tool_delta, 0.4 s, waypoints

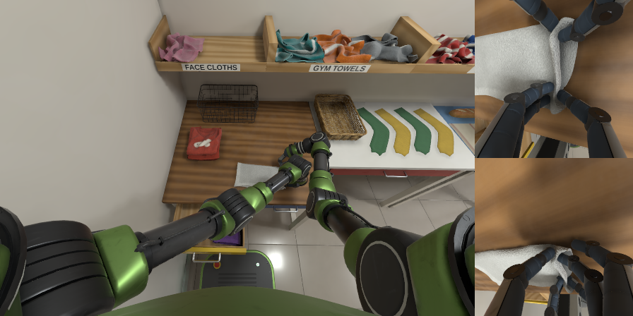R 247 845 484, -27 95 -18, 93 21 -32, 13, tips 0 -7 147, 12 34 144, -12 11 148. L 231 848 387, -33 92 19, 91 37 -19, 5, tips 0 13 146, 12 -8 148, -12 -11 148. Base. Head 0 57. Camera 1640, 0 84 54, 100 0 0

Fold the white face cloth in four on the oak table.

R499499506502498499487t500529482i500478497m500474487 L498499502500500500495t500474484i500524487m500525487 B500500500 E500500
